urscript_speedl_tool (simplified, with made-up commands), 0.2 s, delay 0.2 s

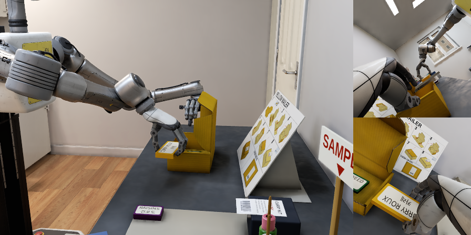R -29 393 1081, 2 100 7, 97 -1 -24, 55, tips 13 16 134, 25 88 135, 7 88 136, -11 87 131. L 54 403 1467, -14 59 -80, 10 81 58, 23, tips 15 -31 135, 25 -70 135, 6 -71 135, -11 -71 131. Base. Camera 1275, 0 26 97, 100 1 0

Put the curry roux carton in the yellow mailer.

right: speedl(in_tool([0.233, -0.023, 0.025, -0.02, 0.01, -0.06]), a=5)
right: rq_move(154)
right: set_thumb([0.000, 0.000, 0.000])
right: set_index([0.000, 0.000, 0.000])
right: set_middle([0.000, 0.000, 0.000])
right: set_ring([0.000, 0.000, 0.000])
left: speedl(in_tool([0.000, 0.000, 0.000, 0.00, 0.00, 0.00]), a=5)
left: rq_move(198)
left: set_thumb([0.000, 0.000, 0.000])
left: set_index([0.000, 0.000, 0.000])
left: set_middle([0.000, 0.000, 0.000])
left: set_ring([0.000, 0.000, 0.000])
set_base([0.000, 0.000, 0.00])
